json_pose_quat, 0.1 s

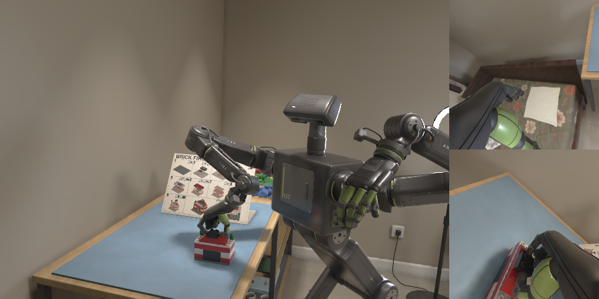R 358 -109 897, 1 -1 -100, 72 -69 2, 16, tips 17 26 105, 17 68 107, 7 45 63, -10 43 56, -22 42 51. L 274 404 1133, 0 0 -100, -100 0 0, 96, tips 15 12 123, 21 -106 124, 4 -106 125, -13 -107 122, -28 -104 102. Base. Camera 909 902 1410, -49 -85 -18, -87 50 3
{"right": {"position": [0.358, -0.109, 0.897], "rotation": [0.006, 0.921, 0.391, 0.005], "gripper": 0.016, "thumb": [0.017, 0.026, 0.105], "index": [0.017, 0.068, 0.107], "middle": [0.007, 0.045, 0.063], "ring": [-0.010, 0.043, 0.056], "little": [-0.022, 0.042, 0.051]}, "left": {"position": [0.274, 0.404, 1.133], "rotation": [0.000, 0.707, -0.707, 0.001], "gripper": 0.096, "thumb": [0.015, 0.012, 0.123], "index": [0.021, -0.106, 0.124], "middle": [0.004, -0.106, 0.125], "ring": [-0.013, -0.107, 0.122], "little": [-0.028, -0.104, 0.102]}, "base": [0.000, 0.000, 0.000]}

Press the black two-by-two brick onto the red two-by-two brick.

{"right": {"position": [0.357, -0.109, 0.891], "rotation": [0.005, 0.920, 0.391, 0.000], "gripper": 0.001, "thumb": [0.018, 0.030, 0.104], "index": [0.018, 0.063, 0.106], "little": [-0.021, 0.041, 0.052]}, "left": {"position": [0.275, 0.404, 1.133], "rotation": [0.001, 0.707, -0.707, 0.000]}}
